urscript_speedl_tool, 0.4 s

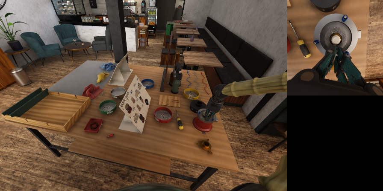R 465 669 564, 0 100 1, 80 1 -60, 8. Base. Head -16 40. Camera 819, 0 64 77, 100 0 0

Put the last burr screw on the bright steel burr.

speedl(in_tool([0.002, 0.000, 0.013, 0.00, 0.00, 0.00]), a=5)
rq_move(255)
set_base([0.000, 0.000, 0.000])
set_head([0.00, 0.00])
